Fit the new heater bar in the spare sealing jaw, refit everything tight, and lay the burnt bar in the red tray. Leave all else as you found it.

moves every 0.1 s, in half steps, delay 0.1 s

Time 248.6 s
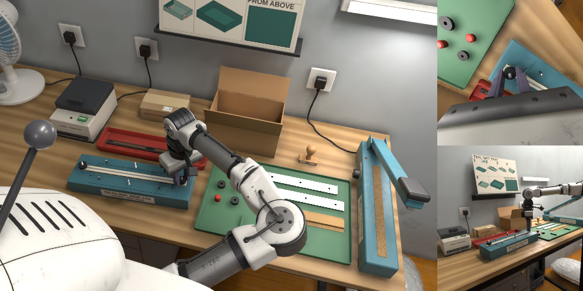C548 R482721416500600501415500447025e537659343

R500502500499618498500e501502502
R500502500499616498500
R500502500500616500500e501506502
R500502500499618498500
R500502500499618498500e498496501
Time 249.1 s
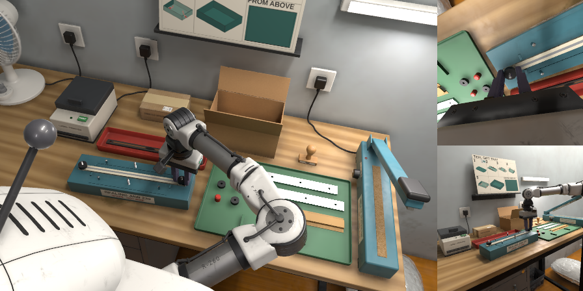C548 R482721416500600500411500545025e537659343

R500502500499618498500e501504502
R500502500499616498500
R500502500499616498500e501504502
R501502502499616498500e500504504
R501502502497618499500
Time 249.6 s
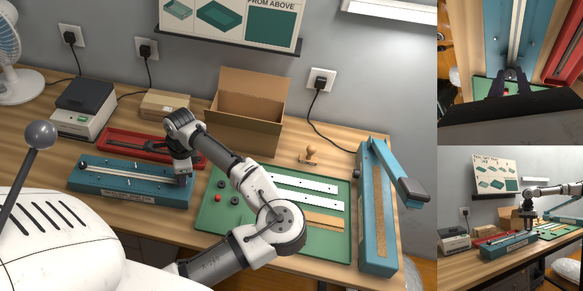C548 R482721416500600500491500600025e536659343

R501502502500610500510
R501502502500574500507e492476497
R501502502500524500500
R500502500500460500500
R499500498500412500500
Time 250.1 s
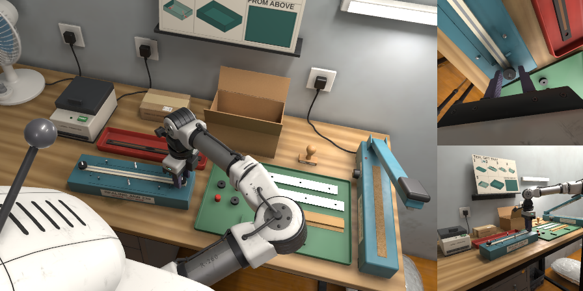C548 R482721416500600500548500588035e536657343

R500500500500386500500e508532507
R500500500500380500500
R500500500500380500500e507530505
R500500500500380500500
R500500500500380500500e504528507
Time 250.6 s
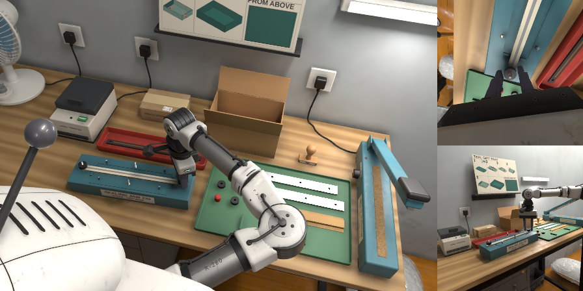C548 R482721416500600500454500589032e538665344

R500500500500380500500
R500500500501380502500e503526505
R500500500500380500500
R500500500500380500500
R498500501500380500500e501522506
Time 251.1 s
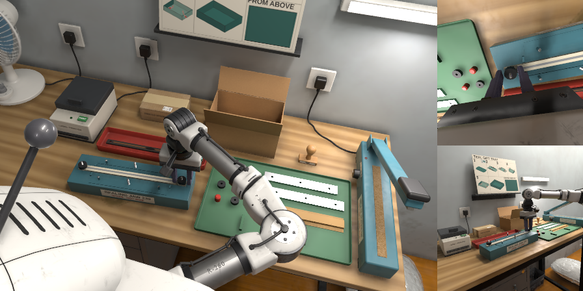C548 R482721416500600500400500505032e539672345

R500500500500380500500
R500500500500380500500
R500502500498380501500e501526506
R500502500500380500500e499506503
R500500500500380500500e500482496
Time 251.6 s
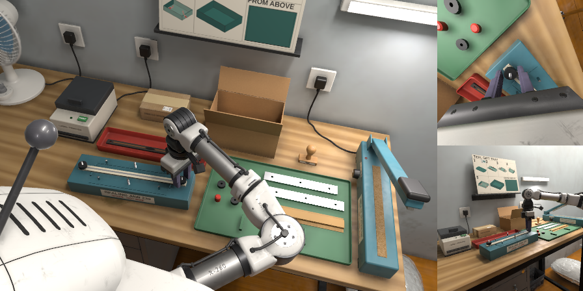C548 R482721416500600500445500417032e539679347

R500498500501380502500e500484496
R500500500501382502500
R500500500501380502500e500518504
R500500500500380500500e501492497
R500500500500380500500e499484498
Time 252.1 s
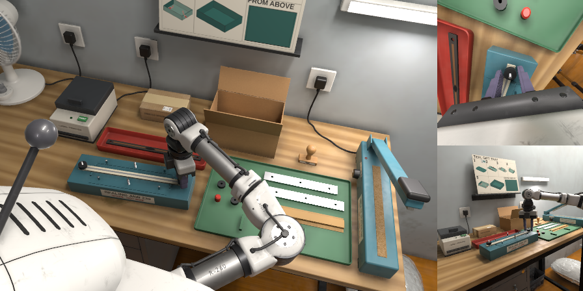C548 R482721416500600500544500410032e539679347

R500500500500380500500e500498500
R500500500501380502500
R500500500501380502500e498496501
R500500500501380502500e500482496
R500500500500380500500
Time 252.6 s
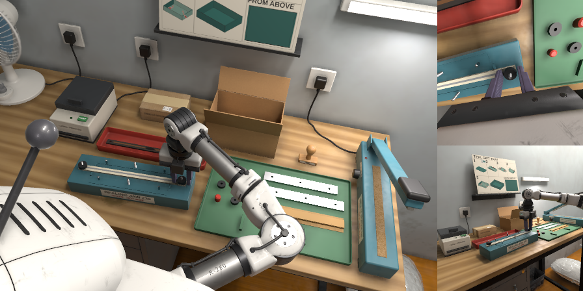C548 R482721416500600500600500493032e539678347

R500500500500388500500e501510502
R500502500500426500500
hold
hold
hold
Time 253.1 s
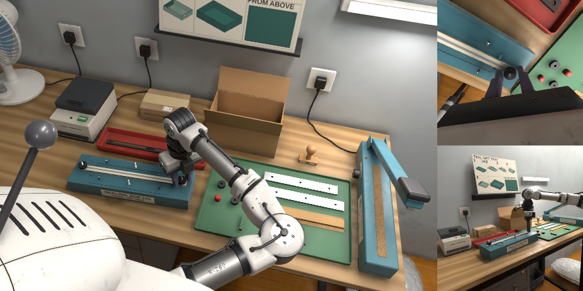C548 R482721416500600500585500553032e539678347

R500500500500502500485
R498498501500510500500
R498498501500548500500
R500500500500590500500e500484496
R500500500500614500500
R500500500500618500500e497472495
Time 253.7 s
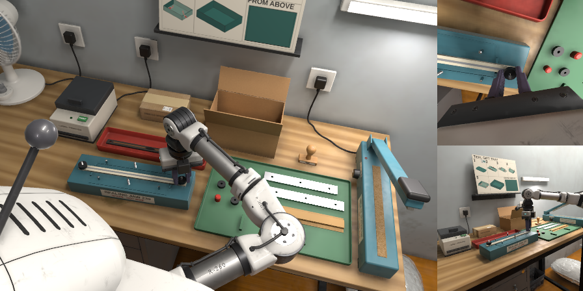C548 R482721416500600500599500515024e539677347

R500500500500620500500
R500500500499620498490e497472495
R500500500499620498500
R500500500499618498500e496470496
R500500500499620498500e495466494
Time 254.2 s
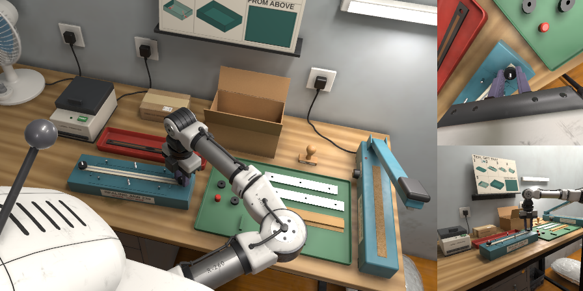C548 R482721416500600500564500423024e539671345

R500500500499620498500
R498500501499620498500e492466497
R498500501499618498500
R498500501500620500500e489462496
R498500501500620500500
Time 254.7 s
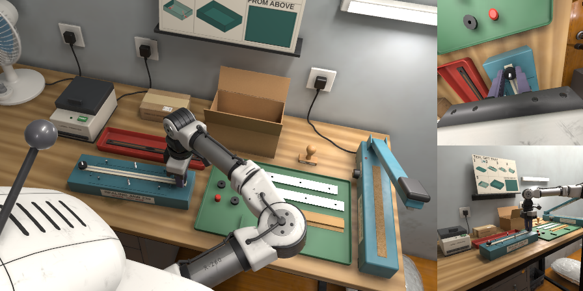C548 R482721416501600500466500406024e537663344

R498500501500620500500e497490499
R500500500500618500500
R499500503500620500500e501506502
R499500503500620500500e501506502
R499500503500620500500
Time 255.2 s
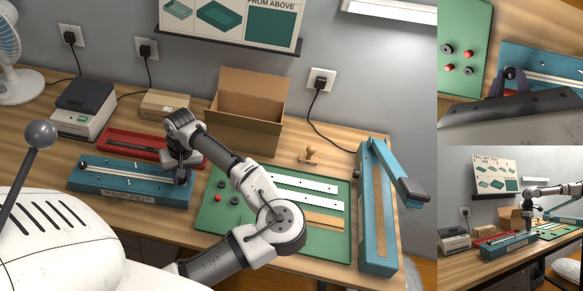C548 R482721416500600500402500481024e536659343

R501500502499618498500e498496501
R501500502499620498500e499500503
R501500502499620498500
R501500502501620497500e501502502
R501500502501620497500
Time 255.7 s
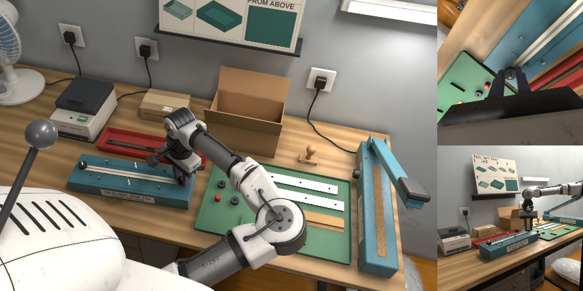C548 R481721416500600500434500575024e536659343

R501500502499620498500e498496501
R500500500500620500500e499504503
R500500500500620500500
R500500500500612500510
R500500500499574498508
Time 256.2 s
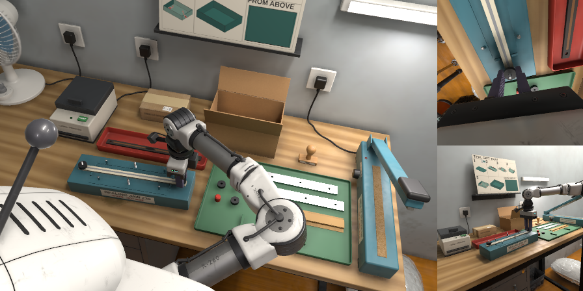C548 R481721416500600500531500595023e536659343

R500500500500524500500
R500500500500460500500
R500500500500412500500e508524503
R500500500500386500500
R500500500501380502500e507532505
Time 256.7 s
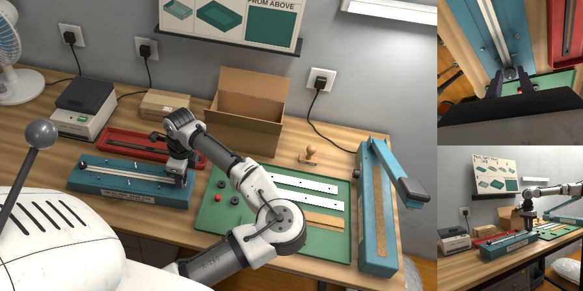C548 R482721416501600500515500599031e536659343

R500500500501380502500
R500502500500380500500e505528506
R500500500500380500500
R500500500500380500500
R500500500500380500500e504530507
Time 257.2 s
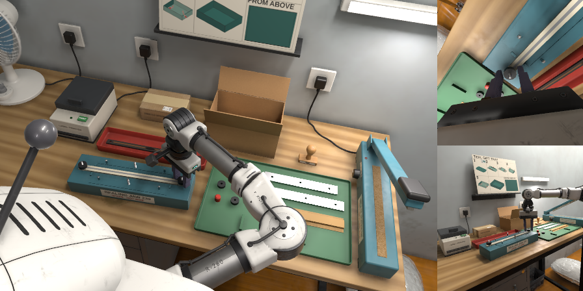C548 R482721416500600500422500563031e538667345

R500502500500380500500
R500500500500380500500e501522506
R500500500500380500500
R500500500500380500500e499518507
R500502500500380500500
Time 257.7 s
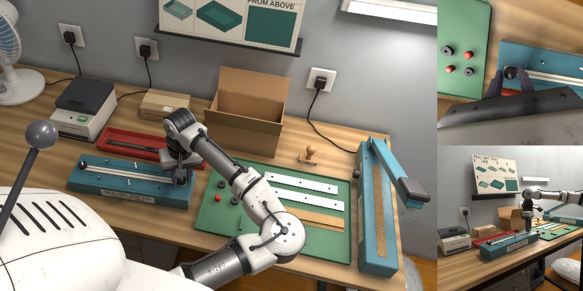C548 R482721416500600501407501464031e539675346

R500500500501380502500e500520504
R500500500501380502500e502510499
R500500500500382500500e499486498
R500500500500382500500e496484502
R500500500500380500500
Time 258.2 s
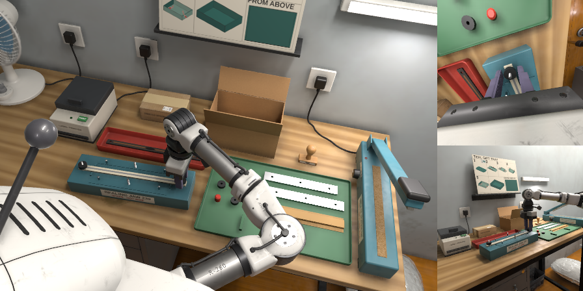C548 R482721416500600500483500401031e539678347

R500500500501380502500e500520504
R500500500501380502500e500502500
R500500500500380500500e499484498
R500500500500380500500e498490501
R500500500501380502500
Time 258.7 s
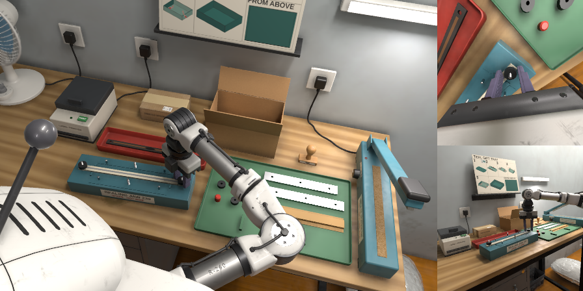C548 R482721416500600500576500436031e539677347

R500500500501380502500e500520504
R500500500501380502500e499488498
R500500500500380500500e500478496
R500500500500388500500
R500500500500426500500
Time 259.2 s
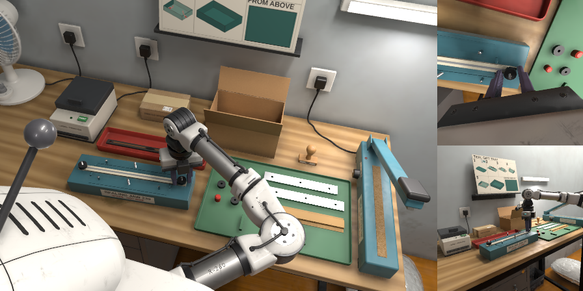C548 R482721416500600500594500533031e539677347

hold
hold
R500500500500500500500
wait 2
R500500500500502500485
R500500500500510500500
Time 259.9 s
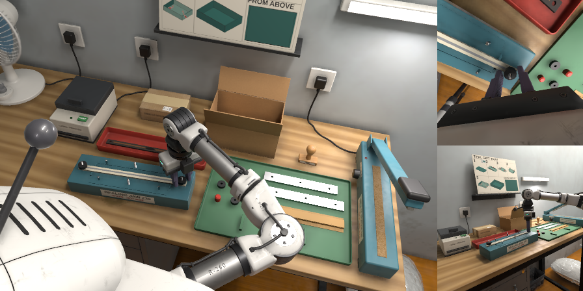C548 R482721416500600500585500553031e539679347

R500500500500548500500e500484496
R500500500500590500500
R500500500500614500500e499476494
R500500500500618500500
R500500500499620498500e497470495
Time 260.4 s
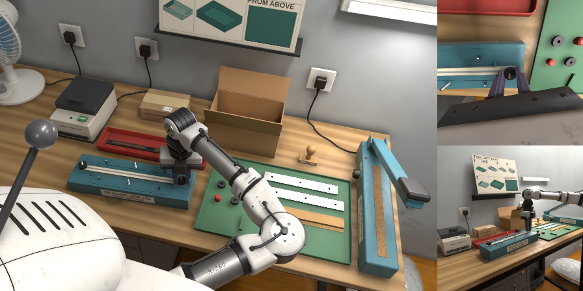C548 R482721416500600500600500495023e539676346

R500500500499620498490
R500500500499620498500e496468496
R500500500499618498500
R500500500499620498500e494466496
R500500500499620498500
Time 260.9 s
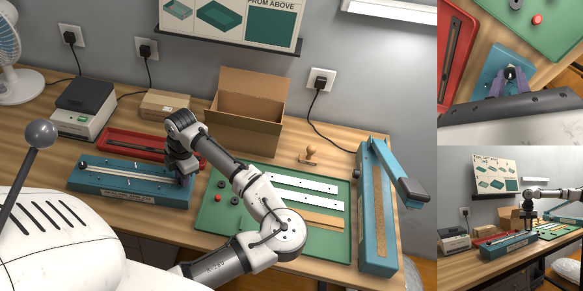C548 R482721416499600501547501412023e539669345

R498500501499620498500e491460496
R498500501497618499500
R498500501497620499500e489462496
R498500501497620499500
R498500501499620498500e498494501
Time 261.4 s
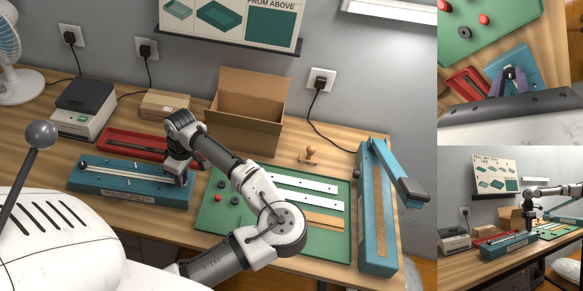C548 R482721416500600501447501415023e537661343

R498500501499618498500
R498500501500620500500e501504502
R499500503500620500500e501502502
R501500502500620500500
R501500502500618500500e501506502
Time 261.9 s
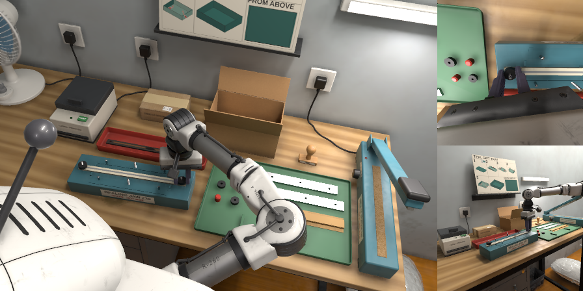C548 R482722416500600500400500502023e537660343

R501500502499620498500
R501500502499620498500e498496501
R501500502499620498500e501504502
R501500502499620498500
R501500502499620498500e499502503
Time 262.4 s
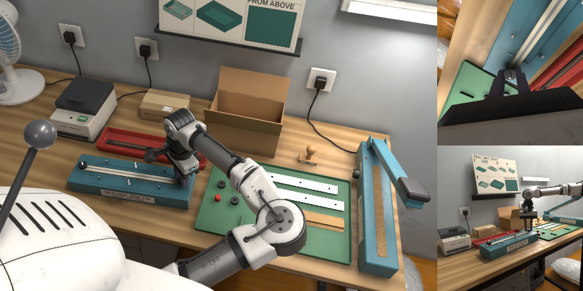C548 R481722416500600500450500587023e537659343

R500500500499620498500e499500503
R500500500499620498500
R500500500497612499510
R500500500497574499509
R500500500499524498500
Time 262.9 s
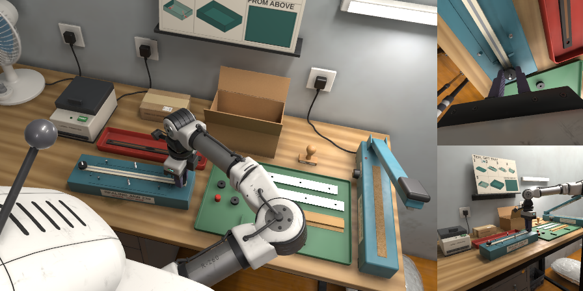C548 R481722416500600500546500589023e536658343

R500500500500460500500e501506502
R500500500500412500500
R502500499500386500500
R500500500500380500500e510536506
R500500500500380500500
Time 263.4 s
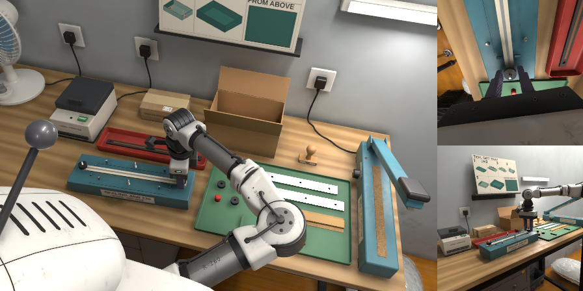C548 R482722416500600500494500600032e537661344

R500500500498380501500e505528506
R500500500498380501500
R500500500500380500500e504528507
R498500501501380502500
R500500500501382502500e503526505
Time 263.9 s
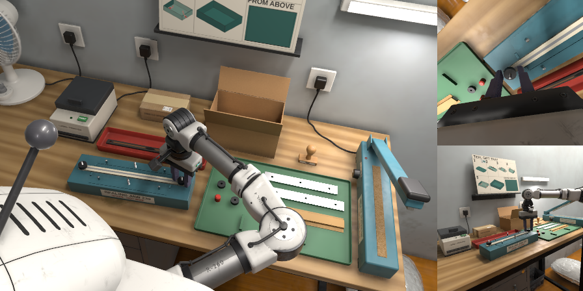C548 R482721416501600500411500545032e539669345

R500502500500382500500
R500500500500380500500e502518504
R500500500500380500500
R500500500500380500500e499520507
R500502500500380500500
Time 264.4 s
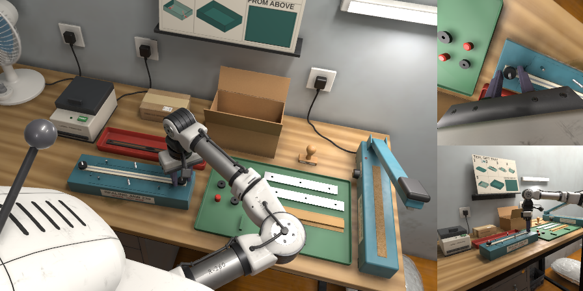C548 R482722416500600500416500446032e539676346

R500500500501380502500e498516505
R500500500501380502500e500486496
R500500500500388500485e500480496
R500500500500428500500
R500500500500478500500
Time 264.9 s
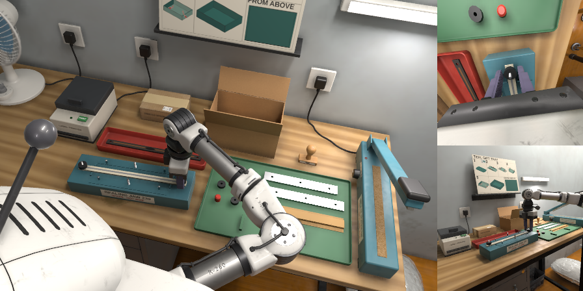C548 R481722416500600500499500400032e539676347

R500500500500540500500
R500498500500584500500e501480493
R500498500500608500500
R500498500499612498500e497470495
R500498500499612498500
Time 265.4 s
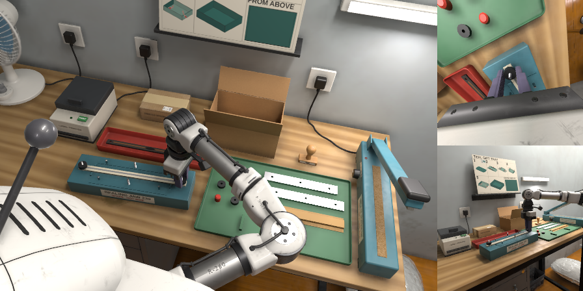C548 R481722416500600500450500414024e539674346

R500498500499612498490e497472495
R500498500499614498500
R500498500499614498500e496468496
R500498500499612498500
R500498500499612498500e495466494
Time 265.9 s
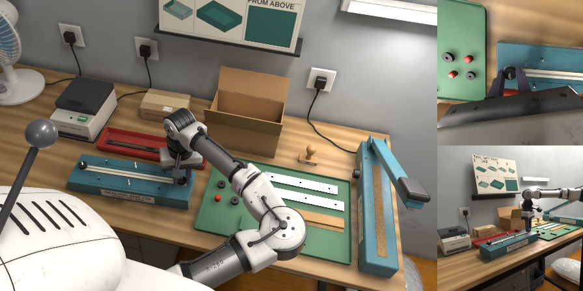C548 R482722416500600500400500494024e538668345

R500498500499612498500
R500498500499612498500e492464493
R500498500499614498500
R500498500499610498500e493478499
R500498500499586498500e501504502
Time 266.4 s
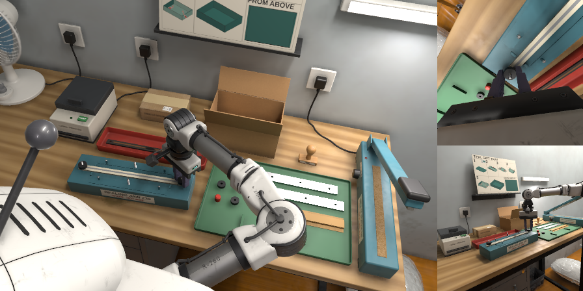C548 R482722416500600500437500578025e537660343

R500500500501466502500e502504499
hold
hold
hold
hold
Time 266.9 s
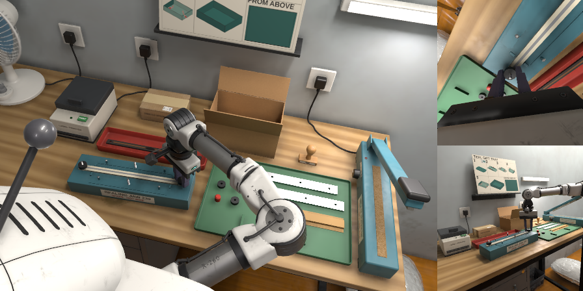C548 R482722416500600500433500574024e537660343

R500500500500520500500
R500500500500542500500
R500500500500556500500
R500500500500556500500e504516503
R500500500499558498500
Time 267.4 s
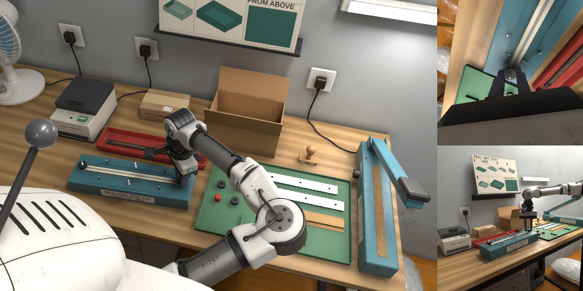C548 R482722416500600500456500590023e536659343

R500500500500556500500
R500500500500544500500
R500500500500486500500
hold
hold
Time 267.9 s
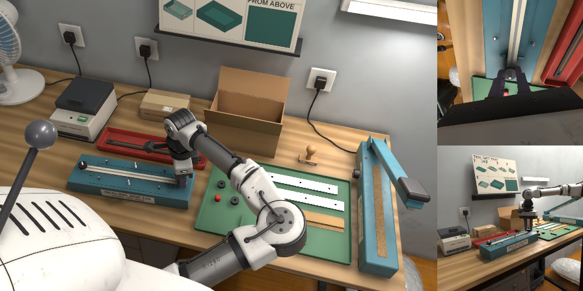C548 R482722416500600500475500597023e537660343

hold
hold
R500500500500496500511
hold
hold
hold
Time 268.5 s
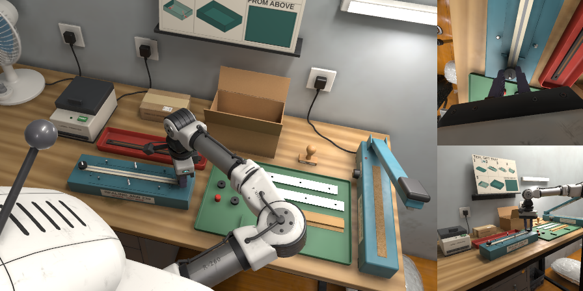C548 R482722416500600500473500596023e537661343

hold
hold
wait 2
R500486500
R500470500e494480496
R504448498e492470493
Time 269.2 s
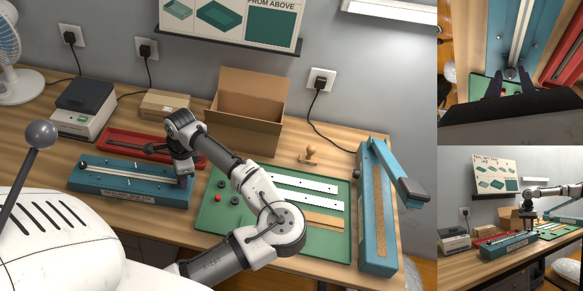C548 R482721416500600500471500596034e537661343

R516436496500494500504e496472484
R551440490500472500500e510490466
R585454482500448500500e521512449
R607470477500430500500e529530438
R613482475500420500500e527536442
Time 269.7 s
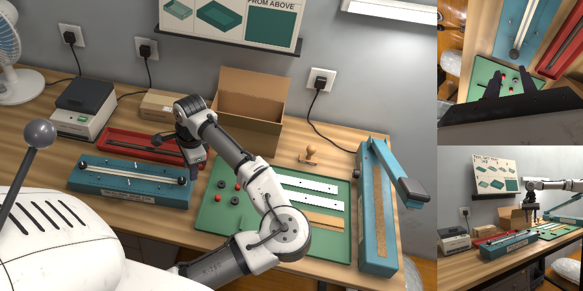C548 R491708414500600500455500589038e538658337

R615492476500414500500e524538445
R615496476500410500500e519532448
R615500476500406500500e512510447
R615502476500404500500e509510451
R615506476500402500500e504498455
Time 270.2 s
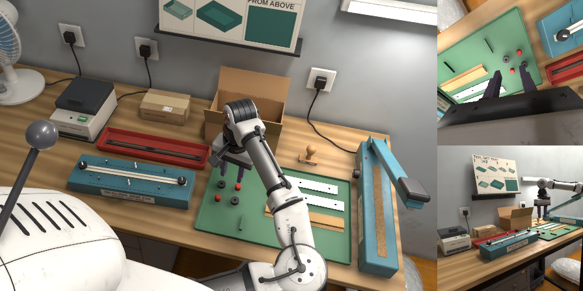C548 R519705408500600500406500535038e544665322

R615512476500400500500e504504462
R614514477502400499500e504512469
R614520477502402499500e507530479
R612526477502406499500e507532483
R612530477501408497500e506532490
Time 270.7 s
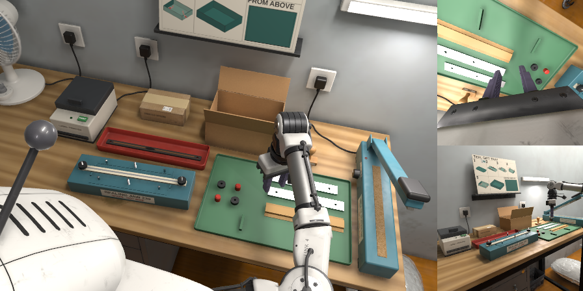C548 R548708403499600500412499453038e545669314

R607538477501412497500e505530493
R603546477502418499500e505532497
R589554482502430499500e504532500
R573560486501442497500e504532504
R547560492499464498500e503528505
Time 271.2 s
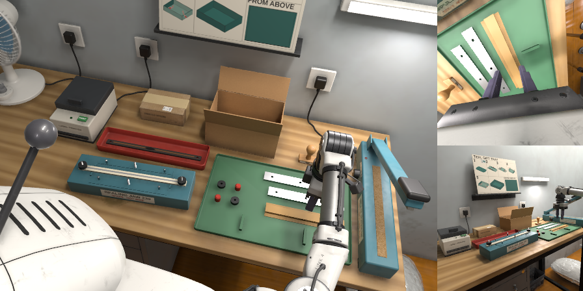C548 R575718397499600500465500406038e547677312

R527556495
R512542501
R504526500
R500512500
R500504500
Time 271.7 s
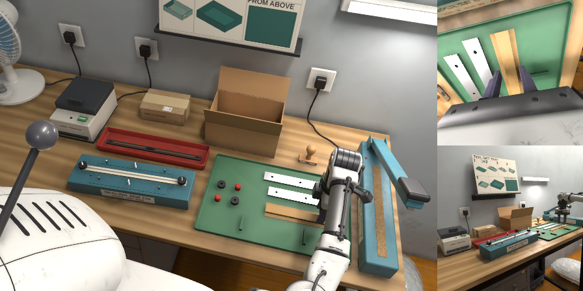C548 R582730396500600500480500402038e547683313

hold
hold
hold
R501512502
R501524502502502499500
R501530502
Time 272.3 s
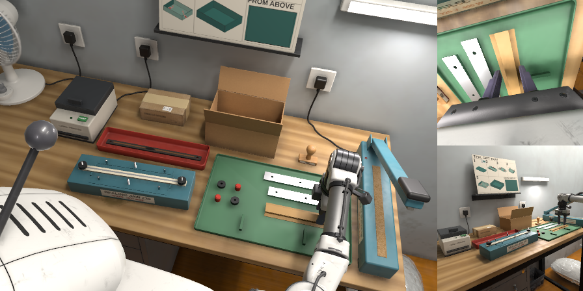C548 R582731396500600500480500402038e547683313

R500524500500500500482
R498512501500500500500
hold
R500500500500502500500
hold
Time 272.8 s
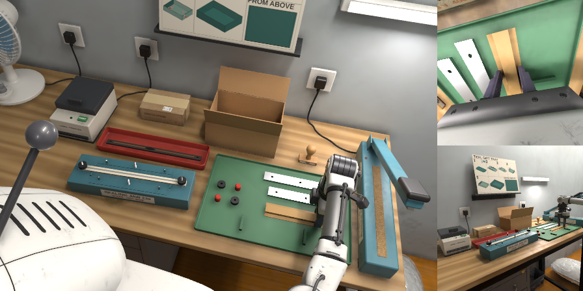C548 R582735396500600500479500402028e548686312

hold
hold
R500502500500500500493
R500502500500500500504
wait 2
R500488500
R500474500
R496448500e499466503
R486430503
